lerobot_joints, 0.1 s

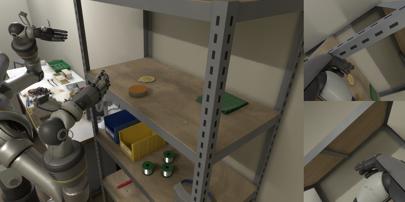R joints 35 43 51 131 -94 76 -101, 329 -353 1556, 48 87 13, 78 -49 39, 81, tips 13 -10 103, 18 89 104, 3 90 105, -11 90 102, -24 88 86. L joints 78 43 -4 126 78 -90 136, 393 159 1611, 29 -95 8, -92 -26 29, 81, tips 13 10 103, 18 -89 104, 3 -89 105, -11 -90 102, -24 -88 86. Torso joints 375. Camera 83 -1015 1848, 52 70 -48, 80 -60 0
{"right_j1.pos": 34.6, "right_j2.pos": 42.9, "right_j3.pos": 51.1, "right_j4.pos": 131.2, "right_j5.pos": -93.5, "right_j6.pos": 75.9, "right_j7.pos": -100.6, "right_grip.pos": 100, "right_thumb_x.pos": 12.5, "right_thumb_y.pos": -10.3, "right_thumb_z.pos": 103.3, "right_index_x.pos": 17.8, "right_index_y.pos": 89.0, "right_index_z.pos": 104.3, "right_middle_x.pos": 3.3, "right_middle_y.pos": 89.6, "right_middle_z.pos": 105.3, "right_ring_x.pos": -10.6, "right_ring_y.pos": 89.9, "right_ring_z.pos": 102.2, "right_little_x.pos": -23.7, "right_little_y.pos": 87.8, "right_little_z.pos": 85.8, "left_j1.pos": 78.0, "left_j2.pos": 43.1, "left_j3.pos": -4.1, "left_j4.pos": 126.5, "left_j5.pos": 78.0, "left_j6.pos": -89.9, "left_j7.pos": 136.0, "left_grip.pos": 100, "left_thumb_x.pos": 12.6, "left_thumb_y.pos": 10.3, "left_thumb_z.pos": 103.3, "left_index_x.pos": 17.8, "left_index_y.pos": -89.0, "left_index_z.pos": 104.3, "left_middle_x.pos": 3.3, "left_middle_y.pos": -89.5, "left_middle_z.pos": 105.3, "left_ring_x.pos": -10.6, "left_ring_y.pos": -90.1, "left_ring_z.pos": 102.1, "left_little_x.pos": -23.6, "left_little_y.pos": -87.9, "left_little_z.pos": 85.7, "t1.pos": 374.7}

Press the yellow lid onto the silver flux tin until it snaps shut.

{"right_j1.pos": 34.6, "right_j2.pos": 42.9, "right_j3.pos": 51.1, "right_j4.pos": 131.2, "right_j5.pos": -93.5, "right_j6.pos": 75.9, "right_j7.pos": -100.6, "right_grip.pos": 100, "right_thumb_x.pos": 12.5, "right_thumb_y.pos": -10.3, "right_thumb_z.pos": 103.3, "right_index_x.pos": 17.8, "right_index_y.pos": 89.0, "right_index_z.pos": 104.3, "right_middle_x.pos": 3.3, "right_middle_y.pos": 89.6, "right_middle_z.pos": 105.3, "right_ring_x.pos": -10.6, "right_ring_y.pos": 89.9, "right_ring_z.pos": 102.2, "right_little_x.pos": -23.7, "right_little_y.pos": 87.8, "right_little_z.pos": 85.8, "left_j1.pos": 78.0, "left_j2.pos": 43.1, "left_j3.pos": -4.1, "left_j4.pos": 126.5, "left_j5.pos": 78.0, "left_j6.pos": -89.9, "left_j7.pos": 136.0, "left_grip.pos": 100, "left_thumb_x.pos": 12.6, "left_thumb_y.pos": 10.3, "left_thumb_z.pos": 103.3, "left_index_x.pos": 17.8, "left_index_y.pos": -89.0, "left_index_z.pos": 104.3, "left_middle_x.pos": 3.3, "left_middle_y.pos": -89.5, "left_middle_z.pos": 105.3, "left_ring_x.pos": -10.6, "left_ring_y.pos": -90.1, "left_ring_z.pos": 102.1, "left_little_x.pos": -23.6, "left_little_y.pos": -87.9, "left_little_z.pos": 85.7, "t1.pos": 374.7}
